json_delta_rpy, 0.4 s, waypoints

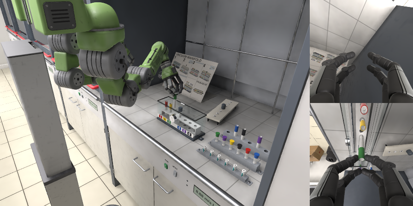R 560 -13 208, 7 -53 -84, 99 13 0, 10, tips 19 -12 147, 18 14 147, -18 7 144, -18 -6 144. L 510 444 266, 37 21 -91, -50 87 -1, 29, tips 18 22 147, 18 -23 146, -18 -22 146, -18 22 146. Base. Camera -170 -800 695, 53 72 -46, 80 -60 -1

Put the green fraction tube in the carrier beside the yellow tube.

{"right": {"position": {"x": 0.0, "y": -0.2, "z": -21.1}, "rotation": {"roll": 0.4, "pitch": -0.2, "yaw": -4.4}, "grip": 0.00, "thumb": {"thumb_x": 0.0, "thumb_y": 8.2, "thumb_z": -3.1}, "index": {"index_x": 0.0, "index_y": -12.7, "index_z": -4.8}, "middle": {"middle_x": 0.0, "middle_y": -3.2, "middle_z": -1.4}, "ring": {"ring_x": 0.0, "ring_y": 3.2, "ring_z": -1.4}}, "left": {"position": {"x": 0.3, "y": -0.6, "z": 0.0}, "index": {"index_x": 0.0, "index_y": -0.1, "index_z": -0.1}, "middle": {"middle_x": 0.0, "middle_y": 0.6, "middle_z": -0.6}, "ring": {"ring_x": 0.0, "ring_y": -0.6, "ring_z": -0.6}}, "base": {"forward": 0.2, "left": 0.0, "turn_left": 0.0}}
